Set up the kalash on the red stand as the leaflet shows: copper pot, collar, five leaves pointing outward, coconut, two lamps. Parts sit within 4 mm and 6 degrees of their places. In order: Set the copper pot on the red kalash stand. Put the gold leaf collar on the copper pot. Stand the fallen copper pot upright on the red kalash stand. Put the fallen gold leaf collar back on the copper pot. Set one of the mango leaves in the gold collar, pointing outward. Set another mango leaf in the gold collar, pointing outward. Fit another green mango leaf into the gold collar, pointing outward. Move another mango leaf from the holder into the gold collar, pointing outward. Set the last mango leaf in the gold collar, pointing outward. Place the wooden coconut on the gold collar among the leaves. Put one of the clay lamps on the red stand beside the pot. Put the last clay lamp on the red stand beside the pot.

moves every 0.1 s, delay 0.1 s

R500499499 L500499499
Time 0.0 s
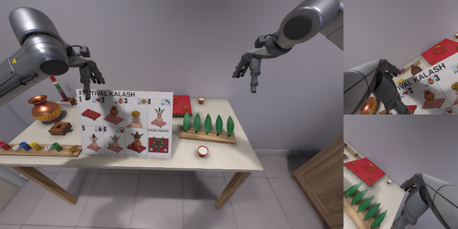C541 R568555371500600500492500600104t509490633i525612635m507613635r489613631e635540299 L422561367500600500508500400104t509510633i525388635m507387635r489387631e363554293 E496541

R500497499 L500497499
R500492499e499494502 L500492499e501494501
R499485499e499486502 L499485499e500487500
R499478498e499480502 L499478498e500480501
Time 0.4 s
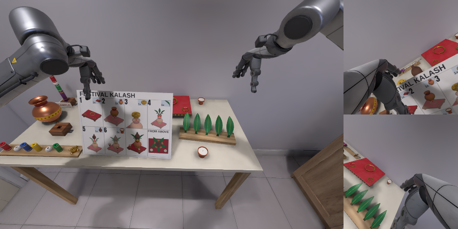C541 R568555371500600500492500600104t509490633i525612635m507613635r489613631e635541299 L422561367500600500508500400104t509510633i525388635m507387635r489387631e363556293 E496541

R500473498e498479503 L500474498e502478502
R500474499e498479503 L500474499e502477503
R500478499e498481503 L500477499e501480502
R500481499e499483502 L500481499e501483501
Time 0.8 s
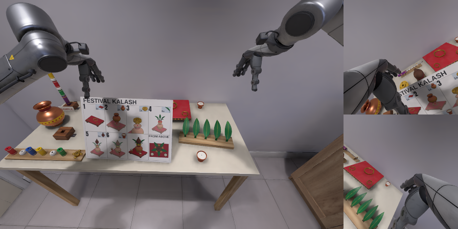C541 R568553370500600500492500600104t509490633i525612635m507613635r489613631e634540300 L422559367500600500508500400104t509510633i525388635m507387635r489387631e363554294 E496541

R499480499e499482502 L500481499e501482501
R499478499e499480502 L500479499e501481501
R500478499e499480502 L499478499e501480501
R500477499e499479501 L500477499e501478500
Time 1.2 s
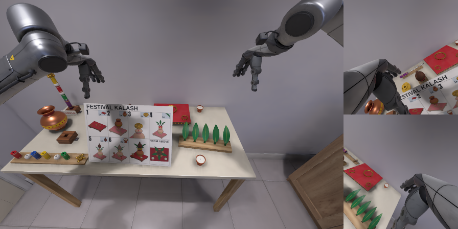C541 R567554370500600500492500600104t509490633i525612635m507613635r489613631e634541300 L422559367500600500508500400104t509510633i525388635m507387635r489387631e363555294 E496541

R500477498e499479501 L500477498e501478501
R500480498e499482502 L500480498e501482501
R500484499e500484501 L499484499e501484500
R499489499e500487501 L500489499e500488500
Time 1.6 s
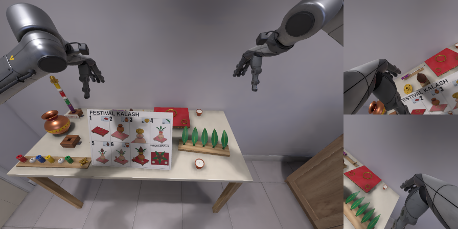C541 R568554370500600500492500600104t509490633i525612635m507613635r489613631e634541300 L422560367500600500508500400104t509510633i525388635m507387635r489387631e363555294 E496541

hold
hold
hold
R500498499
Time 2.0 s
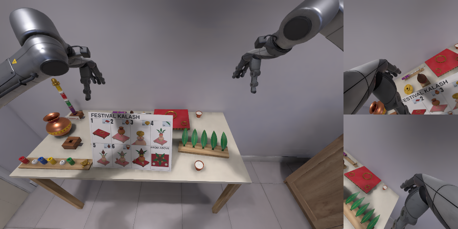C541 R568555370500600500492500600104t509490633i525612635m507613635r489613631e635540299 L422561367500600500508500400104t509510633i525388635m507387635r489387631e363554293 E496541

hold
L499499497
L499499491500499499500
L499499487
L499500485500499499500e494496492
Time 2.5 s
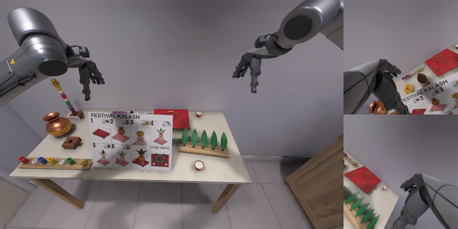C541 R568555370500600500492500600104t509490633i525612635m507613635r489613631e635540299 L422561366500600500509500400104t509510633i525388635m507387635r489387631e362554292 E496541

L500500487e494494492
L500499493499500499500e496496495
Le499499499
hold
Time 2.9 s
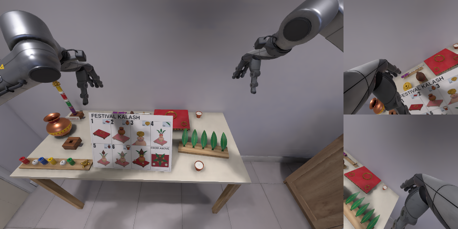C541 R568556370500600500492500600104t509490633i525612635m507613635r489613631e635540299 L422562361502600500510499400104t509510633i525388635m507387635r489387631e360553289 E496541

L500499499
hold
hold
L500498497
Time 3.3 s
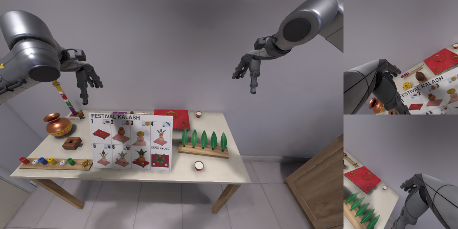C541 R568556370500600500492500600104t509490633i525612635m507613635r489613631e635540299 L422562361502600499509499400104t509510633i525388635m507387635r489387631e360553289 E496541

L499498497
L499498498
hold
hold
hold
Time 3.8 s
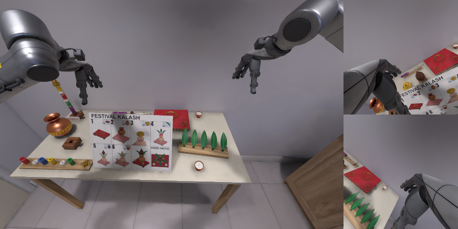C541 R568556370500600500492500600104t509490633i525612635m507613635r489613631e635540299 L422562361502600499509499400104t509510633i525388635m507387635r489387631e360553289 E496541

B501502499
B504507498
B508514495
B513522493
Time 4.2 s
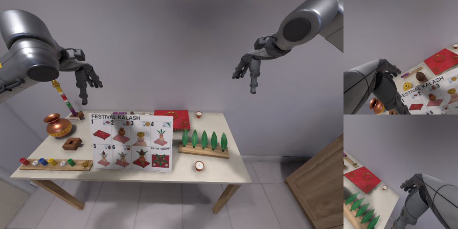C541 R567556371500600500492500600104t509490633i525612635m507613635r489613631e634540299 L422561361502600499509499400104t509510633i525388635m507387635r489387631e359553289 E496541

B517530490
B521537488
B524543486
B528548484
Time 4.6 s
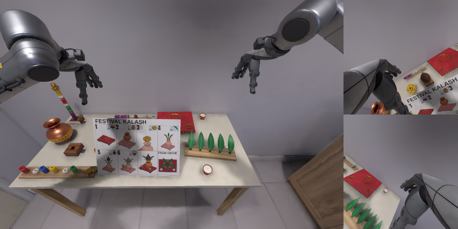C541 R567556371500600500492500600104t509490633i525612635m507613635r489613631e636540299 L422562361502600499510499400104t509510633i525388635m507387635r489387631e361553287 E496541

B531552483
B533556482
B534558481
B535560480
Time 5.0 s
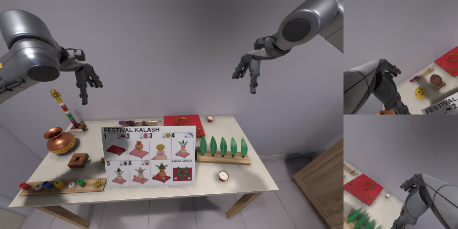C541 R567556371500600500492500600104t509490633i525612635m507613635r489613631e637540299 L422562361502600499509499400104t509510633i525388635m507387635r489387631e362553286 E496541

B535561480
B535560480
B534558481
B532556482
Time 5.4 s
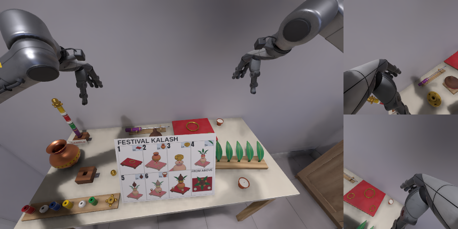C541 R568556370500600500492500600104t509490633i525612635m507613635r489613631e638540299 L422562361502600499509499400104t509510633i525388635m507387635r489387631e363553286 E496541

B530553483
B528548484
B525543486
B521537488
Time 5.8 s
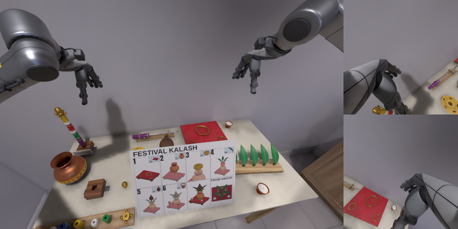C541 R568556370500600500492500600104t509490633i525612635m507613635r489613631e638540298 L422562361502600499509499400104t509510633i525388635m507387635r489387631e363553287 E496541

B517530490
B513523492
B509515495
B505507498
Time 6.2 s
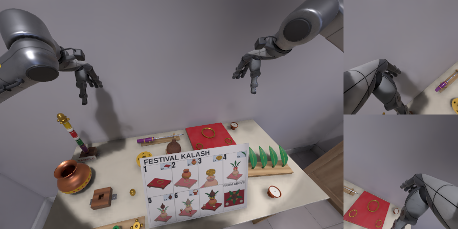C541 R568556370500600500492500600104t509490633i525612635m507613635r489613631e636540298 L422562360502600499509498400104t509510633i525388635m507387635r489387631e361553288 E496541

hold
hold
hold
hold
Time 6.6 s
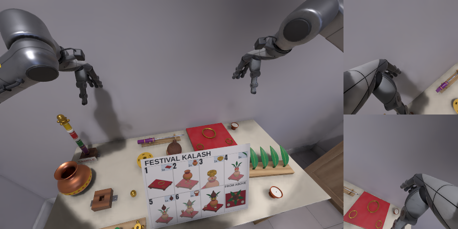C541 R568556370500600500492500600104t509490633i525612635m507613635r489613631e635540299 L422562361502600499509499400104t509510633i525388635m507387635r489387631e359553289 E496541

hold
L488499493501508499500
L476499485502517499500
L462501479502525498500
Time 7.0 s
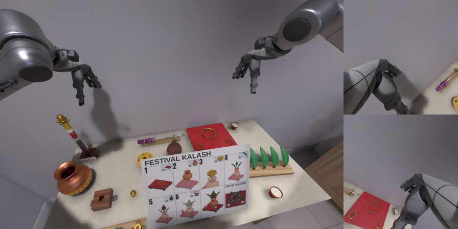C541 R568556370500600500492500600104t509490633i525612635m507613635r489613631e635540298 L419562359502600499501499400104t509510633i525388635m506387635r489387631e358553286 E496541

L452504479502531497500
L448509487503533496500e481507450
L450514496502532495500
L460515501502526496500
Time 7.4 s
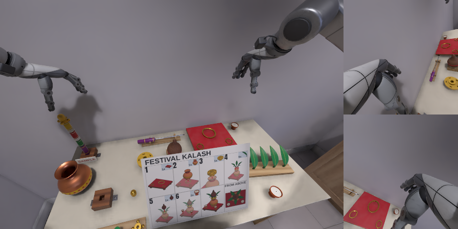C541 R568555371500600500492500600104t509490633i525612635m507613635r489613631e635540300 L400564353507600501457504410104t509510633i525388635m506387635r489387631e347554263 E496541

L472510501501518497500
L486505499500510499500
hold
hold
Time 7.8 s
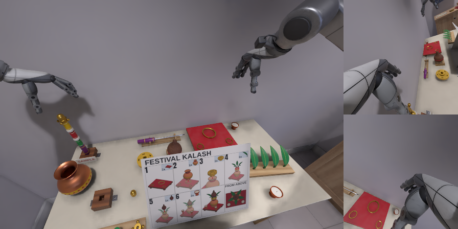C541 R568555370500600500492500600104t509490633i525612635m507613635r489613631e635540299 L390568353511599501437508423104t509510633i525388635m506387635r489387631e346558258 E496541

hold
hold
hold
L500500500
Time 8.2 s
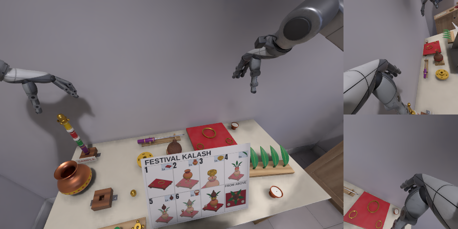C541 R568555371500600500492500600104t509490633i525612635m507613635r489613631e635540299 L390568353511599500437507422104t509510633i525388635m506387635r489387631e346558259 E496541

hold
hold
L500499499
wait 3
R496501498499500502500
R487503496498501506500e498503504
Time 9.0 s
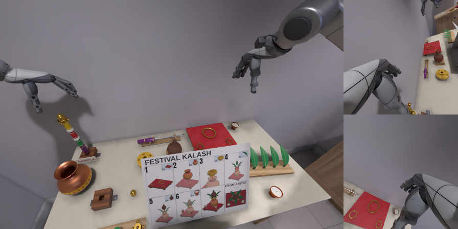C541 R568555370500600500492500600104t509490633i525612635m507613635r489613631e635540299 L390569354511599500437507422104t509510633i525388635m506387635r489387631e346558259 E496541

R478505495496501511500e497502505
R469506492494501516500e495504507
R461506489491503520500e493508510
R454505486487504523500e491511513
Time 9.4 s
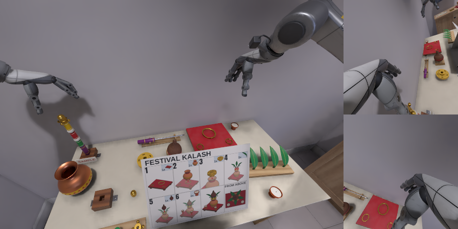C541 R558558368485599494493505600104t509490633i525612635m507613635r489613631e634542301 L390569354511599500437507422104t509510633i525388635m506387635r489387631e346558259 E496541

R448503483483505527500e489511514
R443500480479507531500e490514514
R440495477473510533500e488514515
R439489475467512534500e487516515
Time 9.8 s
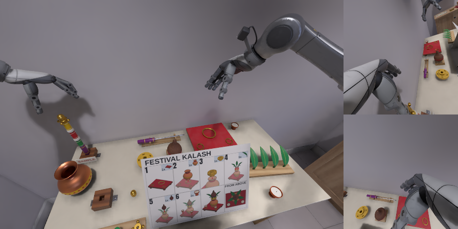C541 R534559361449582474495527596104t509490633i525612635m506613635r489613631e630546306 L390569354511599500437507422104t509510633i525388635m506387635r489387631e347558259 E496541

R441483476460513533500e484518517
R444478478453515532500e481520518
R448475484447516530500e481520517
R452474491440516528500e479520517
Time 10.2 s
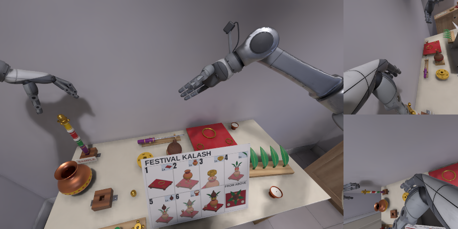C541 R507551350414527456488573568104t509490633i525612635m506613635r489613631e623552313 L390569354511599500437507422104t509510633i525388635m506387635r489387631e347558259 E496541

R457475499434516524500e477521517
R460480507429514519500e475521517
R461488514425512515500e473521517
R460497519422511511500e472520516
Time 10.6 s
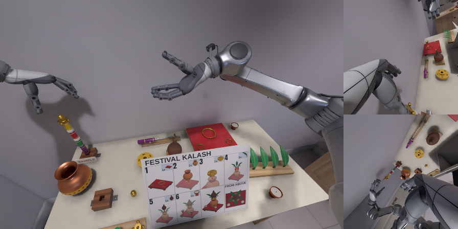C541 R487538350408464486466593486104t509490633i525612635m506613635r489613631e614560321 L390569353511599500437507422104t509510633i525388635m506387635r489387631e347558259 E496541

R459508521420509507500e468521516
R455520519419506504500e466518516
R449530514420504500500
R437537505421503495500
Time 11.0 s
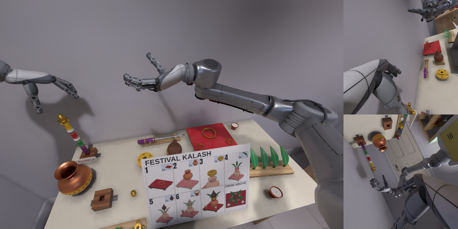C541 R468541362413474542452522415104t509490633i525612635m506613635r489613631e601566328 L390569353511599500437507422104t509510633i525388635m506387635r489387631e347558259 E496541

R422541492426503490500
R413542477438504484500
R414543463451504479500
R425546453461505475500e427469513
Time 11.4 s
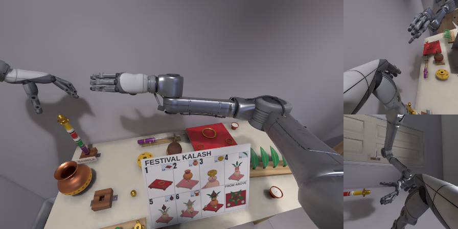C541 R436561359417538541444444439104t509490633i525612635m506613635r489613631e575566337 L390569353510599500437507422104t509510633i525388635m506387635r489387631e347558258 E496541

R441550449468506473500e431470506
R457552448475507472500e438472500
R470551453481508472500
R481547458485508474500
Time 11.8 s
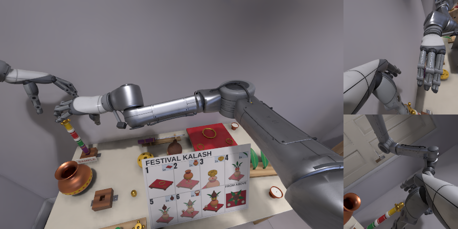C541 R410585338443581517419448474104t509490633i525612635m506613635r489613631e547554340 L390570353511599500437507422104t509510633i525388635m506387635r489387631e347558259 E496541

R491542465489508477500
R498534472493507481500
R501526478496506485500e472485491
R503518484498504489500
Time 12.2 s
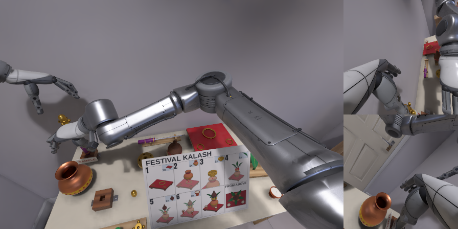C541 R406605323476597505403476491104t509490633i525612635m506613635r489613631e529546337 L390570353511599500437507422104t509510633i525388635m506387635r489387631e347558259 E496541

R503509491499502493500
R502503496500501497500
hold
hold
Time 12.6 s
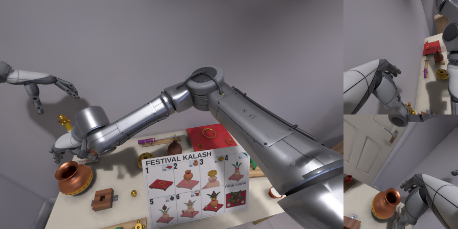C541 R407611319487599504401487496104t509490633i525612635m506613635r489613631e523543335 L390570354511599500437507422104t509510633i525388635m506387635r489387631e347558259 E496541

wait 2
R501498498
R502498498
R502498498
hold
